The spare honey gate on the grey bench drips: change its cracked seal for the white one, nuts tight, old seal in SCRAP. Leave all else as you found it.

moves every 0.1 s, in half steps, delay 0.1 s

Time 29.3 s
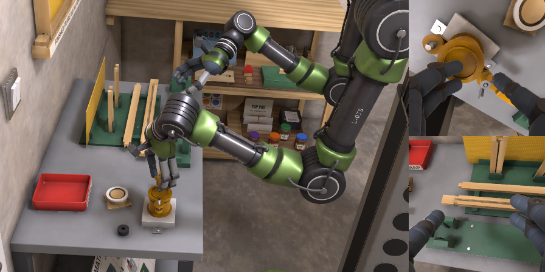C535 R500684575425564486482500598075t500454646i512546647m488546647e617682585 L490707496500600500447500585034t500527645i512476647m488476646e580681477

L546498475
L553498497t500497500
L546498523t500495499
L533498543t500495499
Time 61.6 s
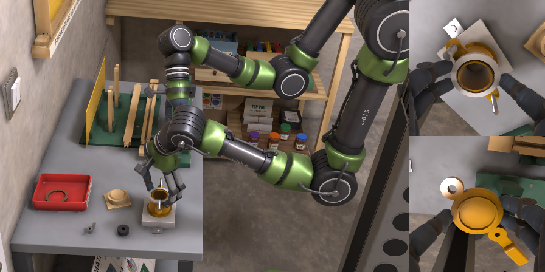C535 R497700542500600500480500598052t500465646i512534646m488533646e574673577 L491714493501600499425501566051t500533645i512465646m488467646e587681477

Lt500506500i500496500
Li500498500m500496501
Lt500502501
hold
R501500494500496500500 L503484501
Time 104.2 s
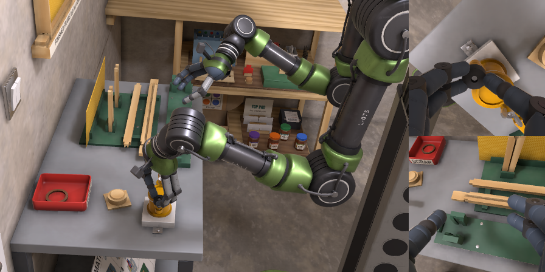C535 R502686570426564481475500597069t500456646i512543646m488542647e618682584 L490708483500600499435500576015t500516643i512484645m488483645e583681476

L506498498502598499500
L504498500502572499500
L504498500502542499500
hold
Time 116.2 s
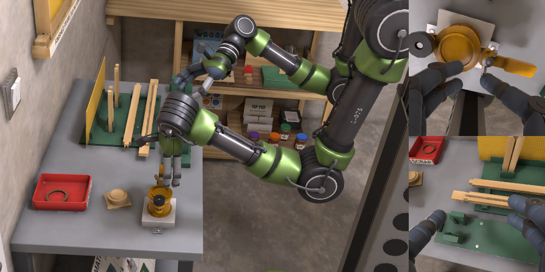C535 R502686570426564481475500597069t500456646i512543646m488542647e618682584 L495705499500600500483500599015t500509640i512477646m488477647e579680477

L497432481506494513500t500511505
L495438470511488524500t500518507
L494452461514484534500t500517506
L492466455518480539500t500511503
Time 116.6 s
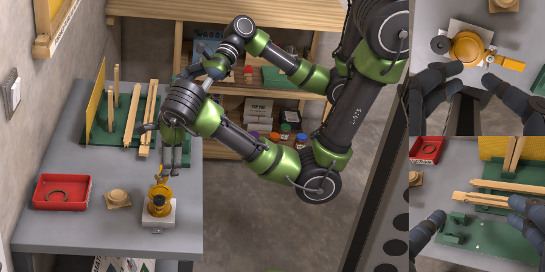C535 R501686569426564481475500597069t500456646i512543646m488542647e618682584 L494694496492600504479495598023t500517644i512477646m488477647e577680477

L493478452519480540500
L492482450519478540500
L490482452517480541500
L490482452517480541500
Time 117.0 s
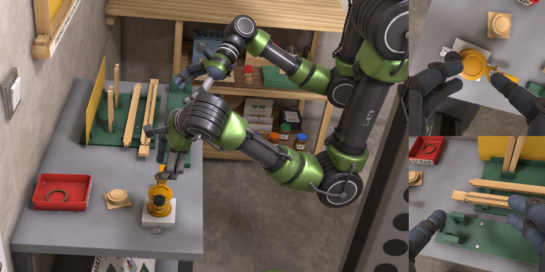C535 R502686569426564481475500597069t500456646i512543646m488542647e618682584 L491690488469594512471478593031t500524646i512477646m488477647e588682476

L491484453517480541500
L491484453517478541500
L491484453517478541500
L491484453516478540500
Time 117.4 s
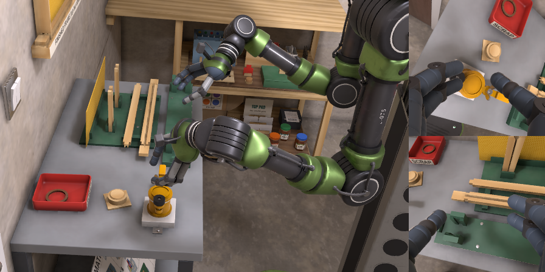C535 R502686570426564481475500597069t500456646i512543646m488542647e618682584 L489687481446583516468462587031t500525646i512477646m488477647e599682478

L492486458517480537500
L493488464513484532500
L494490473511488524500
L497494481506492517500
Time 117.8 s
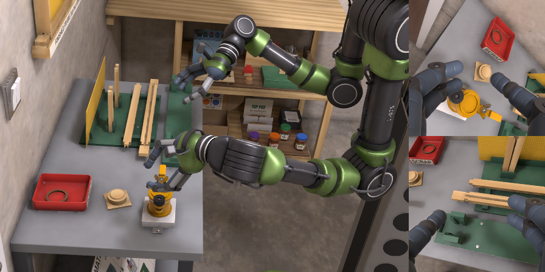C535 R502686570426564481475500597069t500456646i512543646m488542647e618682584 L487684474429569517468448579031t500525646i512477646m488477647e608681482

hold
hold
L502498499501498502500
hold
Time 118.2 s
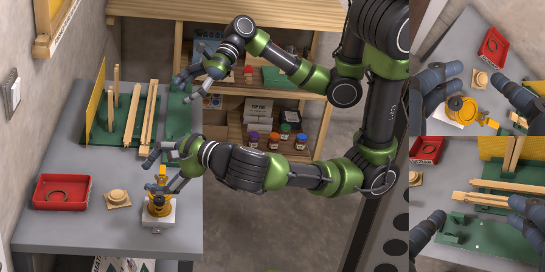C535 R502686570426564481475500597069t500456646i512543646m488542647e618682584 L486684472425564516469444577031t500525646i512477646m488477647e609680483

L503498501
hold
hold
hold
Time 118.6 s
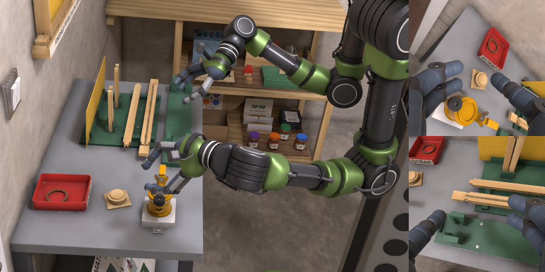C535 R502686570426564481475500597069t500456646i512543646m488542647e618682584 L486684472425564516468444577031t500525646i512477646m488477647e610680484

hold
hold
hold
hold
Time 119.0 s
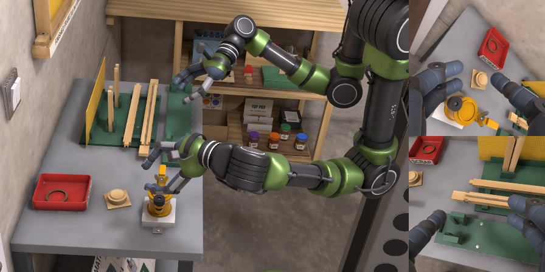C535 R502686570426564481475500597069t500456646i512543646m488542647e618682584 L486684472425564516468444577031t500525646i512477646m488477647e610680484

done
